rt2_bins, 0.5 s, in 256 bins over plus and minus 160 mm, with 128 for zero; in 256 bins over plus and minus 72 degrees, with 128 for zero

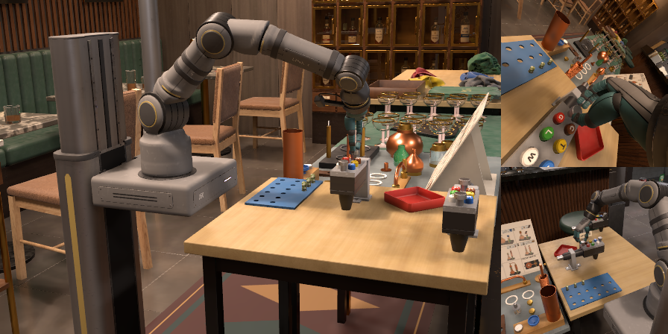R 517 118 146, 0 0 -100, -7 100 0, 19, tips 13 24 105, 20 55 106, 5 55 105. Base. Camera 857 -1341 488, -38 89 -25, 92 38 -3

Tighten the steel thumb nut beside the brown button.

0 128 128 125 127 128 112 252 129 133 127 128 125 128 128 126 128 128 128 128
